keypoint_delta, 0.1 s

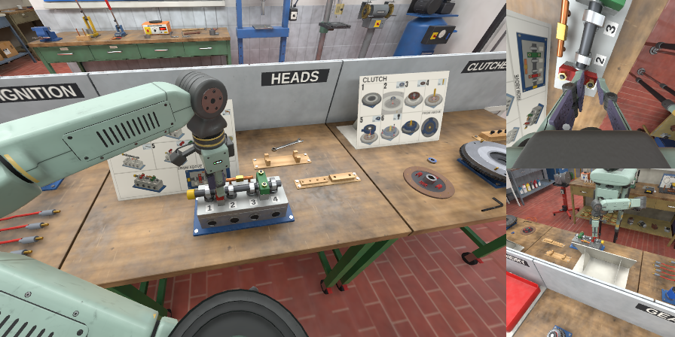R -91 387 333, 0 100 0, 43 0 -90, 21. Base. Head -10 44. Camera 545, 0 69 72, 100 0 0

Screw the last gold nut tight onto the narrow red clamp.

R500500500510500482490500518 B500500500 E501500
